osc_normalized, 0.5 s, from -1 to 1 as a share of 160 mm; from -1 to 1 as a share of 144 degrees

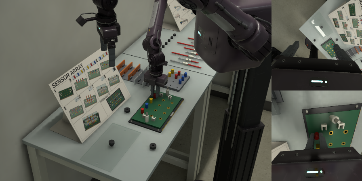R 201 -333 890, 0 0 -100, -71 71 0, 14. L 511 -12 1336, 0 0 -100, 0 -100 0, 110. Base. Camera 764 1111 1967, -25 -79 -56, -95 30 0

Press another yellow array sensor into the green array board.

[-0.007, -0.010, 0.039, 0.002, 0.001, 0.005, 0.45, 0.000, 0.000, 0.000, 0.000, 0.000, 0.000, -1.00, 0.000, 0.000, 0.000]
